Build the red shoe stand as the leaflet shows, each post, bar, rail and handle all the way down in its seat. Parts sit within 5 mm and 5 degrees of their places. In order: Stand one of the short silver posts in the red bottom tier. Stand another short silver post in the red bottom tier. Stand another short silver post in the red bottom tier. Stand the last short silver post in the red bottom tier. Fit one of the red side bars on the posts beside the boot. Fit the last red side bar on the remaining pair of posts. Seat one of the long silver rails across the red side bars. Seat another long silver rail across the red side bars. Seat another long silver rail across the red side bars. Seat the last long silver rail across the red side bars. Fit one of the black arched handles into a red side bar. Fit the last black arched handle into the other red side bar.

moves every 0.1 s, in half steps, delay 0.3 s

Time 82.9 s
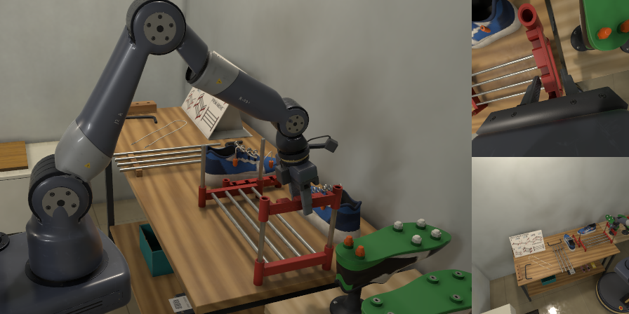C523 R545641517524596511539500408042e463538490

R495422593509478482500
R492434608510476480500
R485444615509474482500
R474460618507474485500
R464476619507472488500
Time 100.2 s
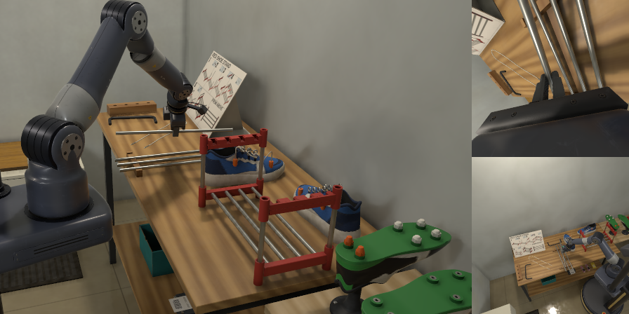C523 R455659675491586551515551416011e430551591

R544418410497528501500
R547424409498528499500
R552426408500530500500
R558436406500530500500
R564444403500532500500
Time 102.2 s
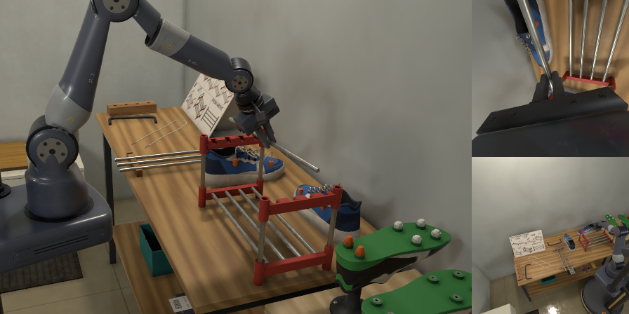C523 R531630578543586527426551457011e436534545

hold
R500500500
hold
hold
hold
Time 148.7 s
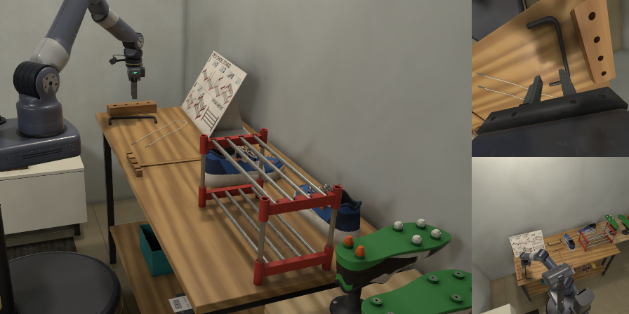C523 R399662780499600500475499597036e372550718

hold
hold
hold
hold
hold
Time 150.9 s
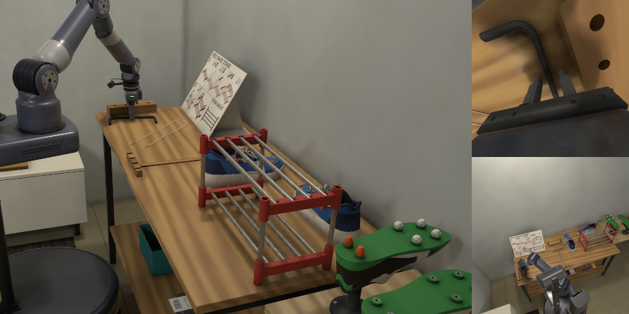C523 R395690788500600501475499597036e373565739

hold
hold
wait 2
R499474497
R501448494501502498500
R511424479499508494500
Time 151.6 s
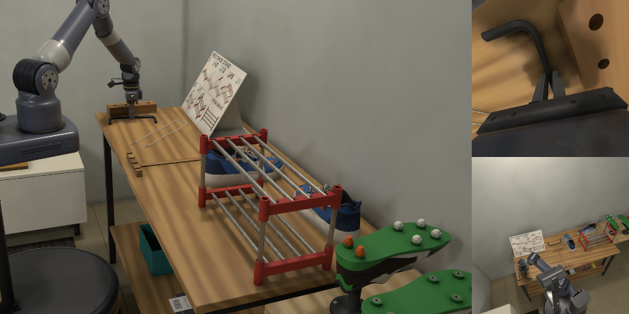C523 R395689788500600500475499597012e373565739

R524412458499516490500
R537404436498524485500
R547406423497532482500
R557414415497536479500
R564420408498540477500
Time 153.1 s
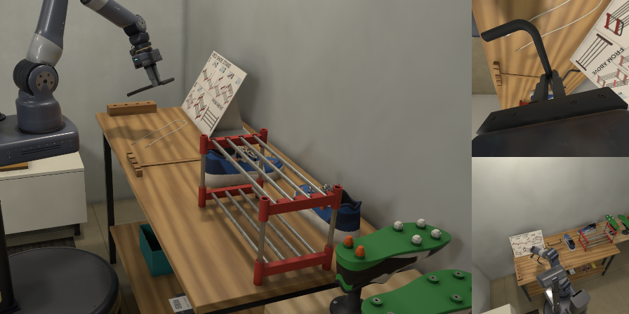C523 R433635735540590482555492583012e363532696

R561452382501550468500
R558454380499548467500
R557454378498548466500
R554456376497548463500
R551460376497546463500
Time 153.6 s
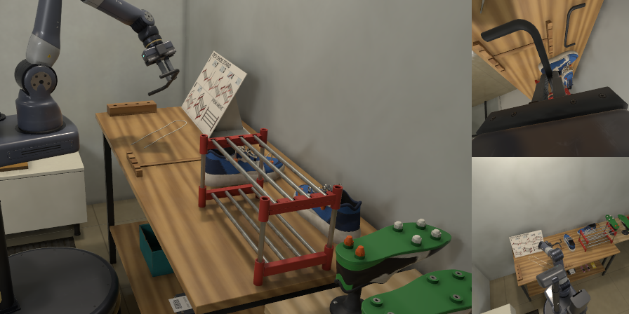C523 R450621705551577463581470551012e362529686

R551462376497544463500
R550466373495544459500
R550470373493544458500
R552472374491542457500
R555476377492538455500
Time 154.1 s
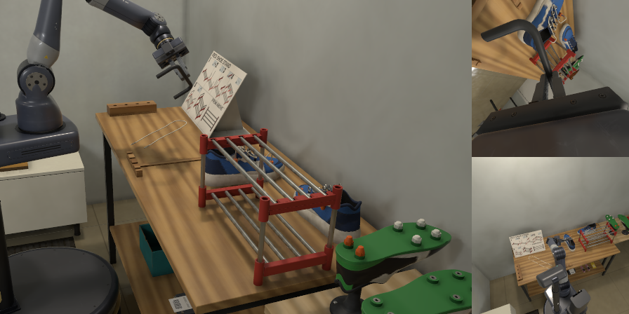C523 R465610672553560439581443515012e367530682

R559484379490534451500
R564490382488530450500
R572498387488524448500
R577506395488520448500
R578522412487514452500
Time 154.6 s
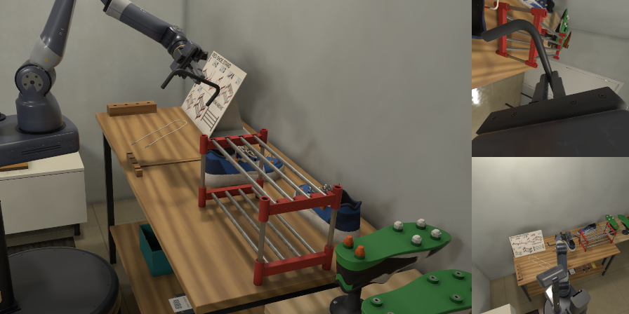C523 R479603638545535418553415493012e383536677

R576534430489508458500
R561534451491504469500
R541526469494502480500
R521514485496500488500
hold
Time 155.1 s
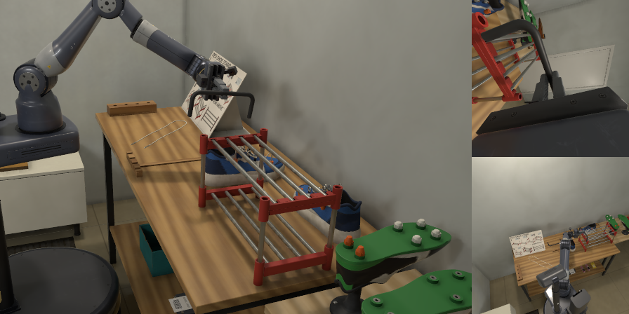C523 R499607612539507408510401497012e407554668

hold
R497500501
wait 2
R497500501
R496500502
hold
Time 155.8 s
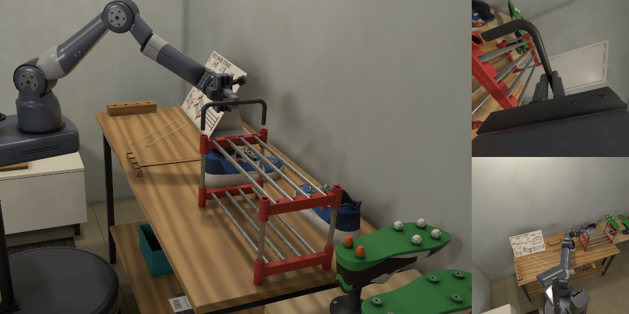C523 R505610608538500408500400500012e413562666

hold
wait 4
R501510498501498498500
R505520496
R502524497
R500520500
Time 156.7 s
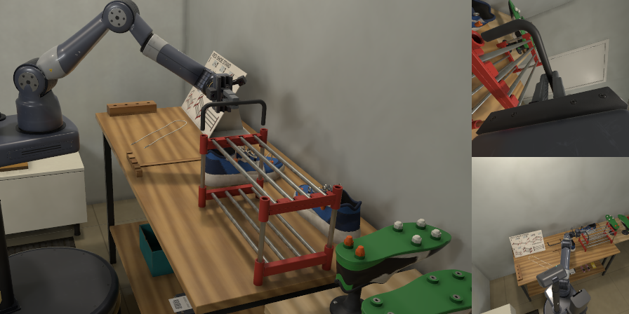C523 R505611608539500408500400500012e413562666

R497510501
hold
hold
hold
R498508499
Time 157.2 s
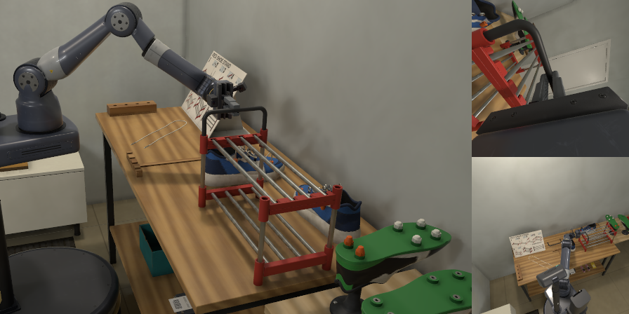C523 R506616608539500408499400499012e415565666

R498518499
R497524501
R497520501
R497510501
hold
hold
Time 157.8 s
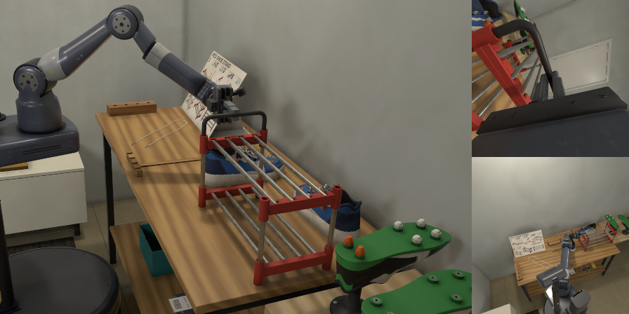C523 R506620608539500408499400499012e416567666

R498500499500500500516
hold
hold
R497496501
hold
hold
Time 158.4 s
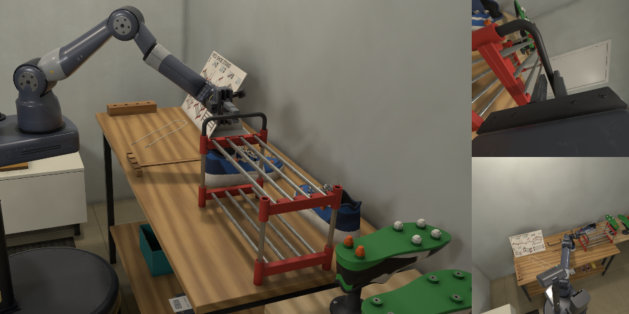C523 R506621608539500408499400500021e417568666

hold
hold
R490498520
R483500543501500498508
R486508569510504492500
R495518584522510483500
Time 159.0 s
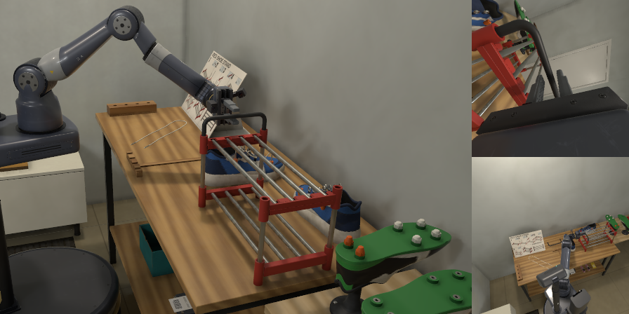C523 R506620608539500408499400500028e417567666

R512532595536518473500
R525544596544524466500
R532550597548526464500
R532550597551526463500
R526548598551526463500
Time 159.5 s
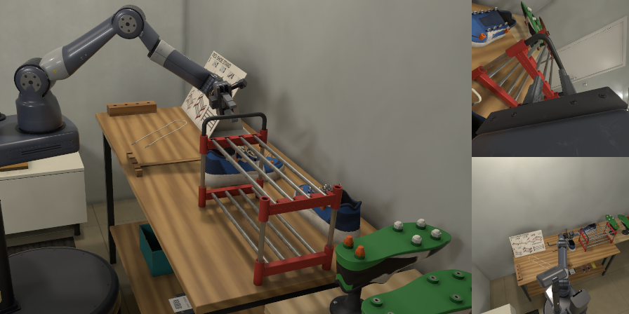C523 R505626629531513406483403481036e417568676

R520548601552528466500
R510550605551530471500
R503552610553530472500
R494550609553530472500
R485550611554532474500
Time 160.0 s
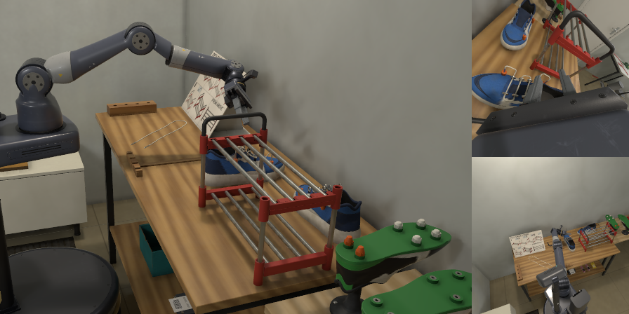C523 R513640657517549415446433450036e423583688

R477548613553532479500
R472548614555532480500
R471542607551530482500
R474538595547526485500
R480528570535520489500
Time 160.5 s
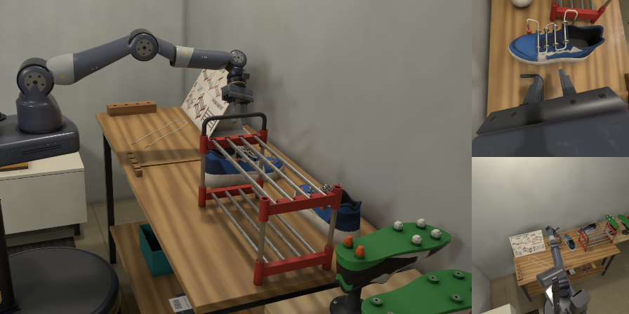C523 R510654688511582444419475447036e424590696

R484518549524514491500
R491508525514508497500
R496502507506502499500
hold
hold
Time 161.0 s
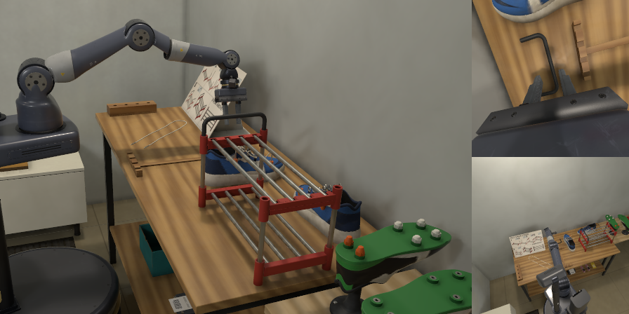C523 R504662709513595471408500461036e420582698

hold
hold
R498498496
hold
R499498497
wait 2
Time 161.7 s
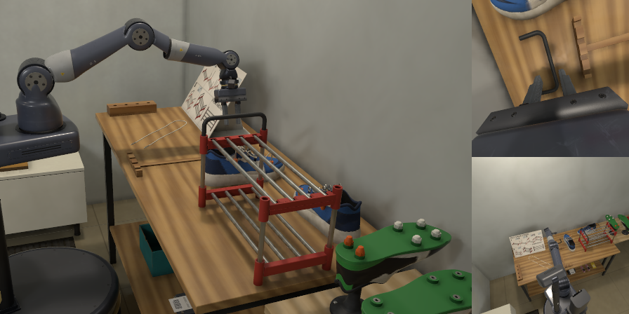C523 R504662709513595472408501461036e420582698

hold
R500520493
R504542486
R506564478
R509572477
R509578475
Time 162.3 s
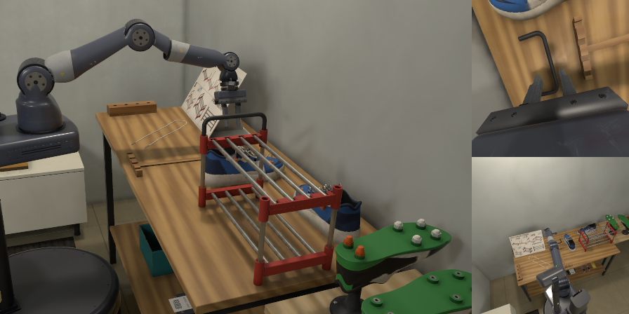C523 R504665708513595472408501461036e420582698

R509572475
R505558480500500500500
R504540486
R501520494
hold
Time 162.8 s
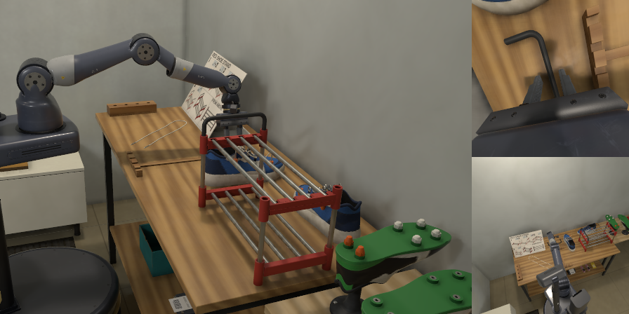C523 R507685702512595472408501461036e425594696

hold
hold
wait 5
R500498500500500500464
hold
hold
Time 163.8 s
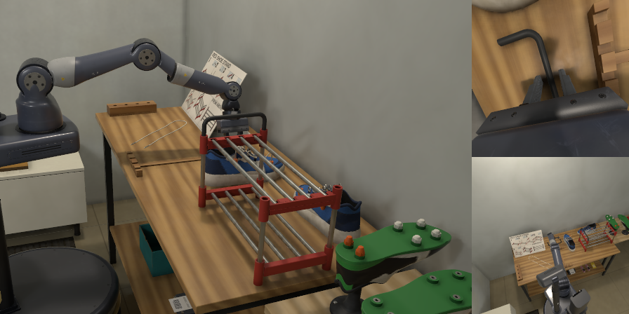C523 R508689701512595472408501461036e426598695

hold
hold
hold
hold
hold
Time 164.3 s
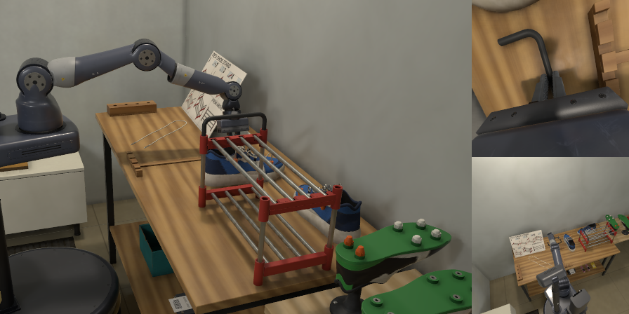C523 R508689701512595472408501461012e426598695

R498476499
R495452497
R479434489493494500500
R455430477486488500500
R432430465477480500500
R415432455469476500500
R411430447465472504500
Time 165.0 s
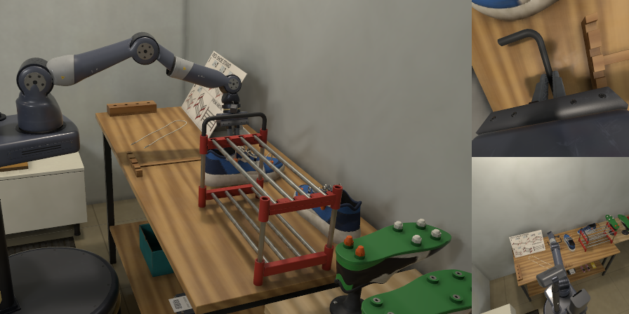C523 R506681700513595470409500459012e424590695

R415424443461468506500
R430416435455466508500
R446406431450464512500
R466402430447464514500
R485398429445462517500
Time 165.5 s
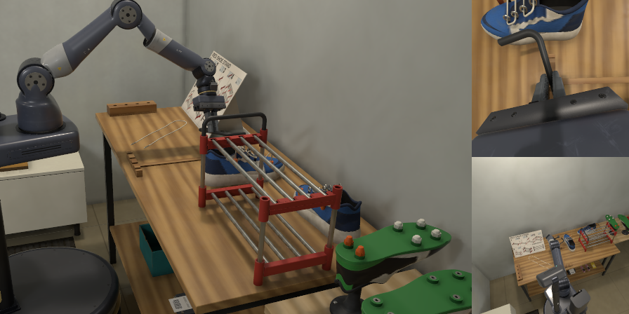C523 R486662687521583449421484441012e409561695

R501398430443462519500
R509400433445464517500
R519400434445466517500
R534400437443468519500
R550402439445468520500
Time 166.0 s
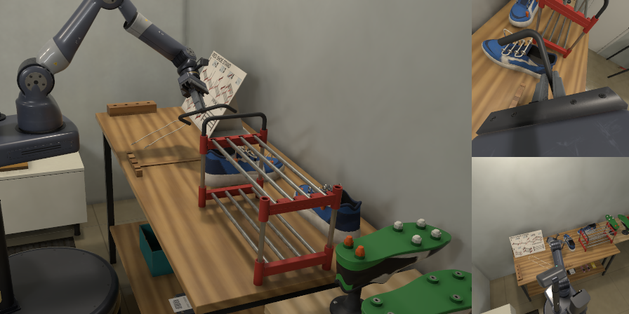C523 R478636668535556425449444434012e397548691

R564406443445470520500
R575412448448474520500
R585422454453478518500
R586432459459480517500
R579444467466484514500
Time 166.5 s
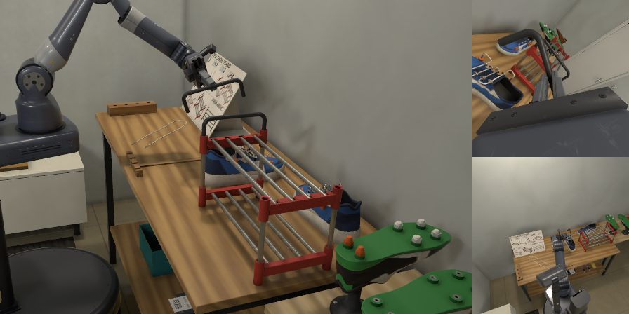C523 R489609651553522418480410462012e393544684

R561458477475488510500
R542472486483492508500
R520486494491496504500
hold
hold
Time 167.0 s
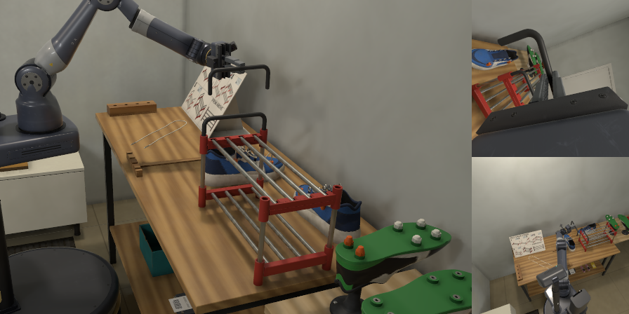C523 R511592641564503423498400495012e400548678

hold
hold
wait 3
R498500499 B499497500
B495490500
B490480500
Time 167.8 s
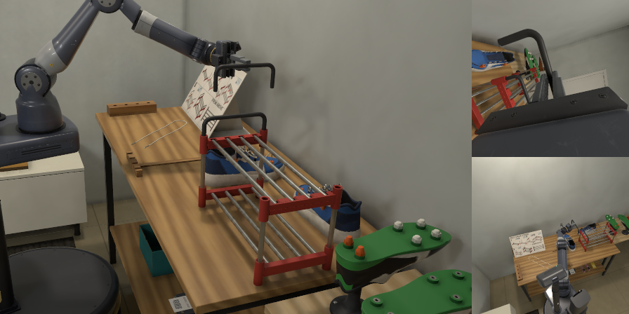C523 R513591641566500424500400499012e401549677

B484470501
B479460501
B476453501
B473448501
B471444501
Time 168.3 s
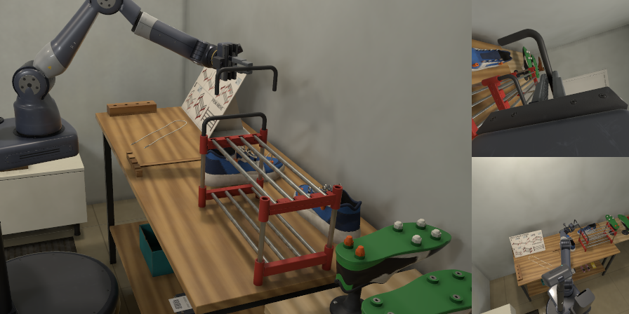C523 R515591630566500425500400499012e403549669

B470442501
B471442501
B471444501
B473448501
B476454501
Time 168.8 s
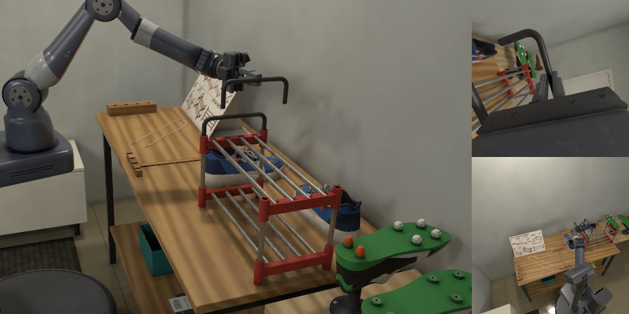C523 R521591598566500425500400499012e408549637

B481462501
B485471500
B490481500
B495491500
hold
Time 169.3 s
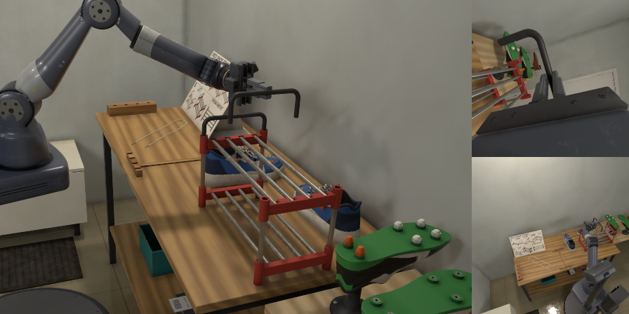C523 R525591570566501425500400499012e412549608

hold
hold
hold
hold
hold
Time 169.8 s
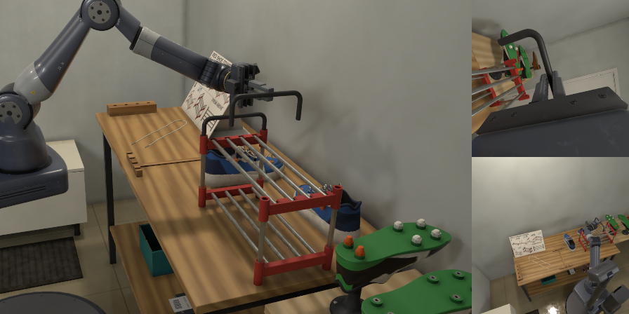C523 R526591567566500425500400499012e413549602

E499500
E486500
E458500
E424500
E396500
E383500
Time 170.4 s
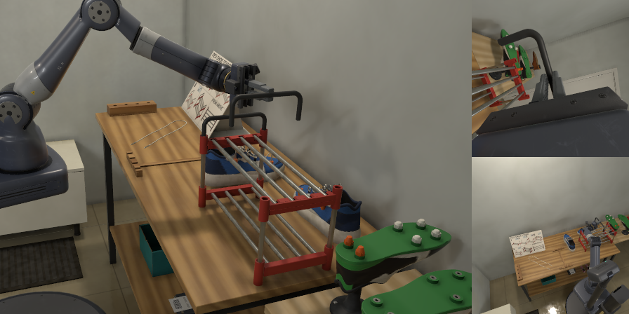C523 R526591567566500425500400499012e413549602

E389500
E413500
hold
hold
hold
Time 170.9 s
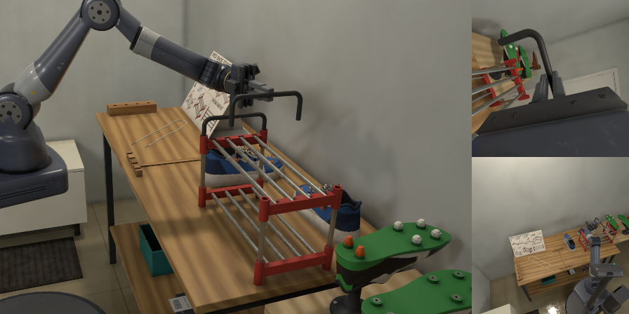C523 R526591567566500425500400499012e413549602

hold
hold
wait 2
R506506481
R513514458
R523524432
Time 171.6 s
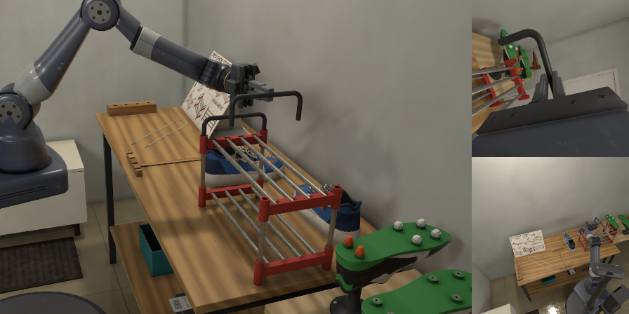C523 R526591567566500425500400499012e413549602

R529528417
R534534405
R535534398
R536536394
R537536396
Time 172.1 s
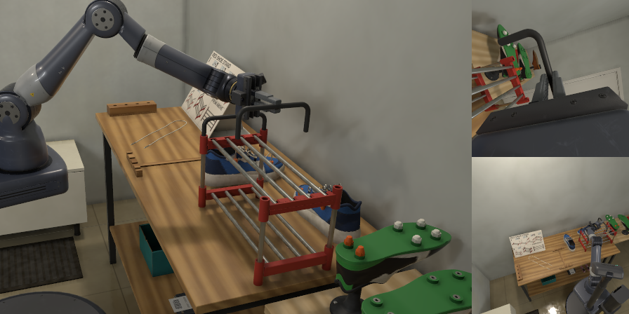C523 R531596554566501425500400499012e418554596

R534534405
R529530415500502500500
R522522437
R515514458
R505504479
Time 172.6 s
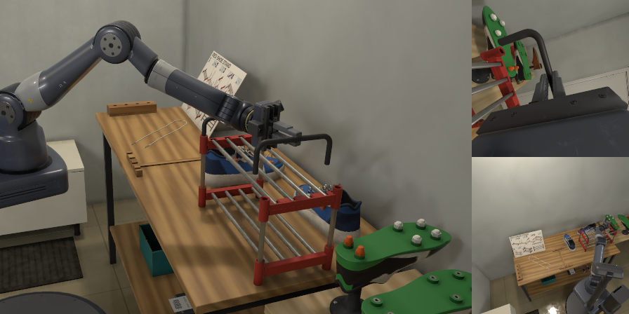C523 R541606526566501425500400499012e428567583

hold
hold
hold
hold
hold
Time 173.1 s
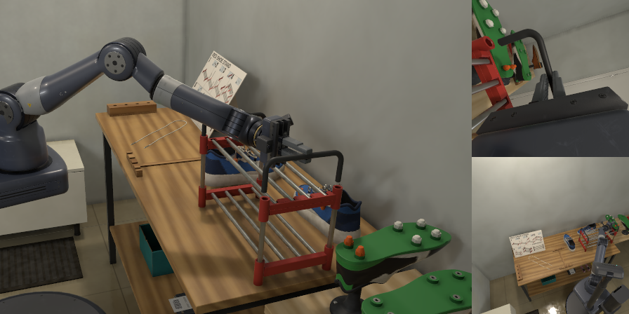C523 R545610516565501424500400499012e431575577

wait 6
R501510506500500498500
R501524510
R501528508498498498500
R498518502
R498510498
hold
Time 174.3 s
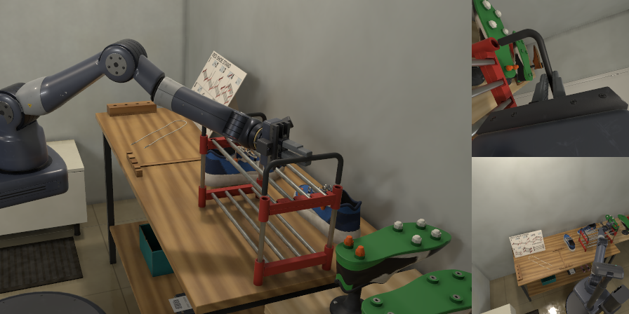C523 R546613517565500424499400499012e432577578

hold
hold
hold
R496508501
R496518501
R498522500
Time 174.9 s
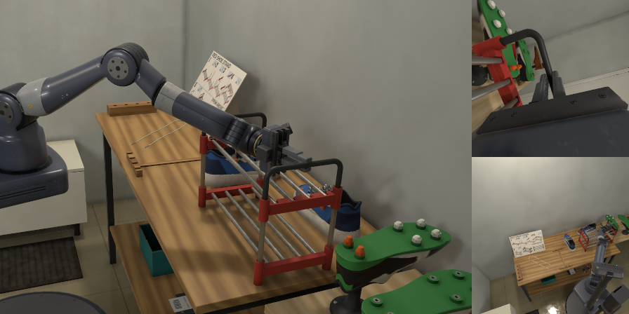C523 R546616517566499425499400500012e433578577

R498518500
R498512500
hold
hold
R498500500502500500516
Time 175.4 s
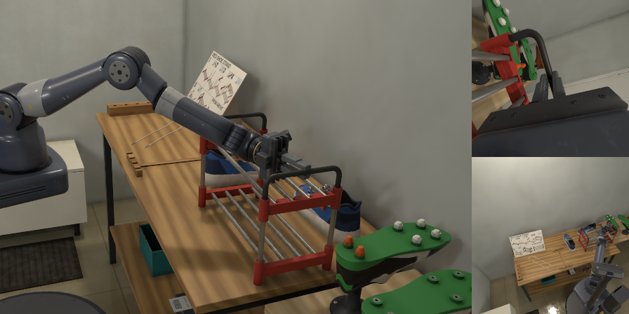C523 R546620517566499425499400500012e434581577

R498498500
hold
hold
hold
hold
hold
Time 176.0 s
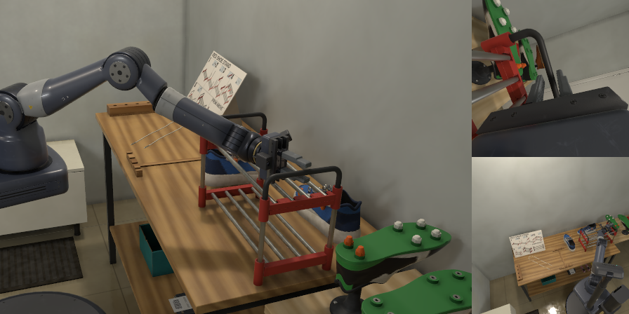C523 R546620517566499425499400500028e434581577

hold
R484498518
R466496533
R446486537
R431474529
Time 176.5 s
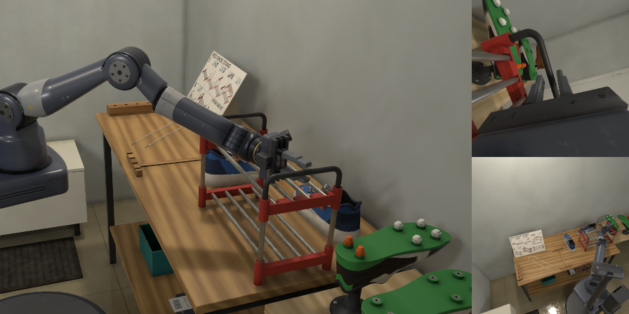C523 R546620517566500425499400500028e434581577

R421460511
R416450489500500500540
R414444479500502500540
R416444479500502500540
R421446480500500500540
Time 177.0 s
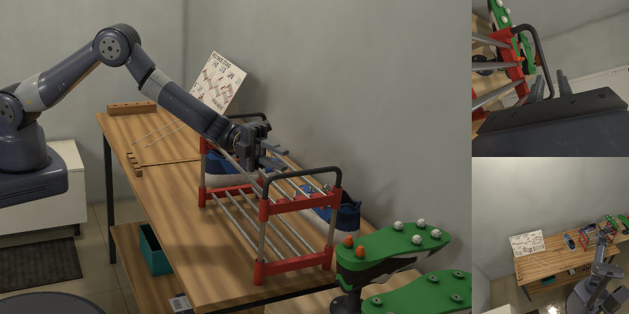C523 R531616524566499425499400500028e426565581

R425450482500500500540
R440460486500500500540
R459472491500500500540
R479484495500502500536
hold
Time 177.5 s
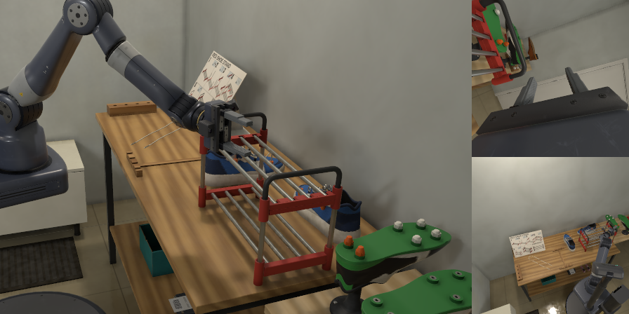C523 R510602518566499425499400500065e409547580

hold
R498500500
hold
hold
hold
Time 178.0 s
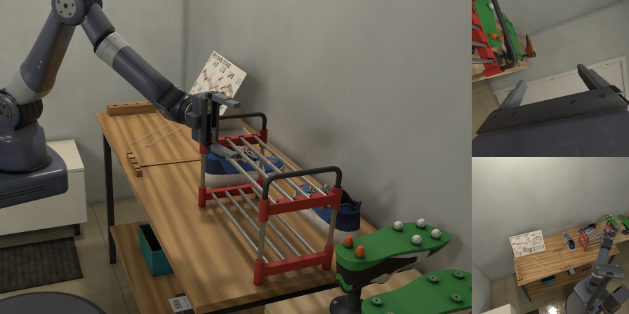C523 R505598517566500425499400500110e404543580

hold
hold
hold
hold
hold
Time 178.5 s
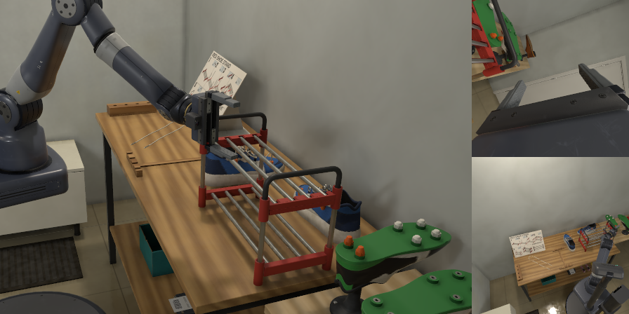C523 R504598517566500424499400500110e404543580

hold
hold
hold
hold
hold
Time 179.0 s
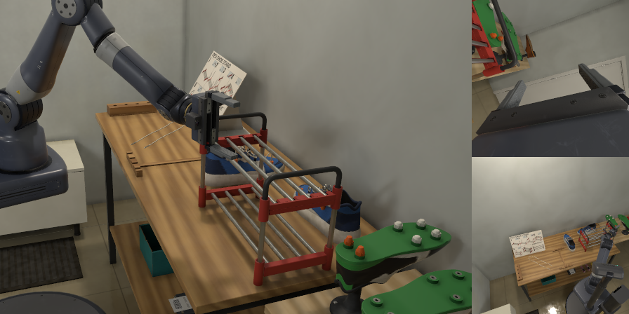C523 R504598517566500424499400500110e404543580

done
